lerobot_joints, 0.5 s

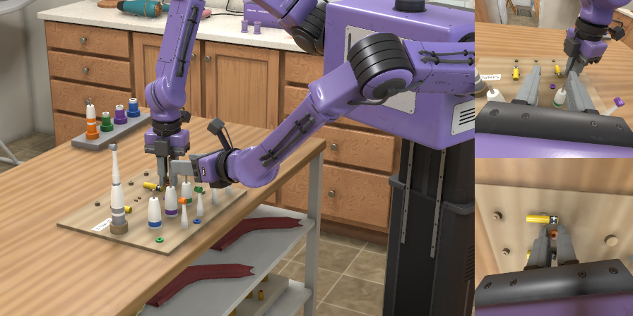R joints 140 32 -8 116 -42 -29 -13, 406 -376 22, 0 0 -100, -63 78 0, 15. L joints 104 -6 43 89 118 -37 12, 453 -232 122, 14 -96 -25, -99 -15 -1, 42. Torso joints 785. Base. Camera 1300 1019 742, -57 -73 -37, -79 62 0
{"right_j1.pos": 139.7, "right_j2.pos": 32.5, "right_j3.pos": -7.8, "right_j4.pos": 116.0, "right_j5.pos": -42.1, "right_j6.pos": -28.7, "right_j7.pos": -13.0, "right_grip.pos": 16, "left_j1.pos": 104.4, "left_j2.pos": -6.1, "left_j3.pos": 42.6, "left_j4.pos": 89.2, "left_j5.pos": 117.9, "left_j6.pos": -37.5, "left_j7.pos": 11.7, "left_grip.pos": 44, "t1.pos": 784.5, "forward.pos": 0.0, "left.pos": 0.0, "turn_left.pos": 0.0}

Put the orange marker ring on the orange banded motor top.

{"right_j1.pos": 148.6, "right_j2.pos": 35.7, "right_j3.pos": -12.1, "right_j4.pos": 116.1, "right_j5.pos": -37.7, "right_j6.pos": -36.0, "right_j7.pos": -14.7, "right_grip.pos": 10, "left_j1.pos": 104.4, "left_j2.pos": -6.2, "left_j3.pos": 42.6, "left_j4.pos": 89.1, "left_j5.pos": 118.0, "left_j6.pos": -37.4, "left_j7.pos": 11.6, "left_grip.pos": 44, "t1.pos": 784.6, "forward.pos": 0.0, "left.pos": 0.0, "turn_left.pos": 0.0}
